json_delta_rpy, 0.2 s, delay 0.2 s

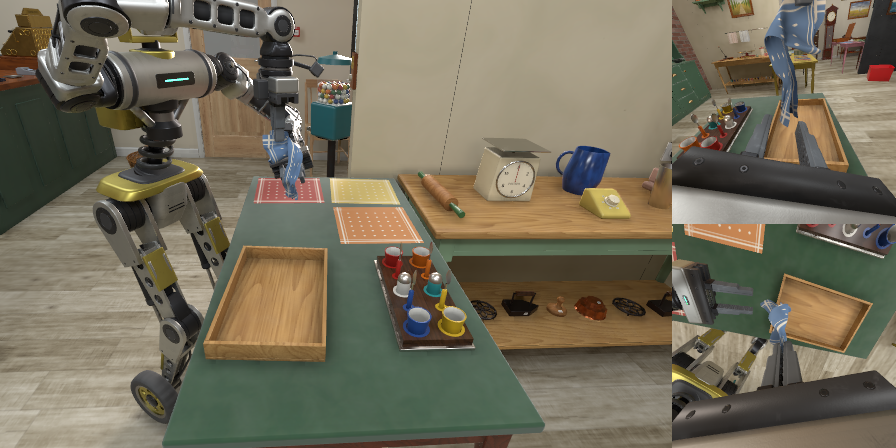R 449 -47 341, 0 0 -100, 84 -54 0, 2. L 428 45 203, 58 -80 -18, -80 -51 -32, 34. Base. Camera 909 -700 543, -38 80 -46, 89 45 4

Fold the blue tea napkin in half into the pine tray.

{"right": {"grip": 0.00}, "left": {"position": {"x": 6.5, "y": -8.7, "z": -2.1}}}
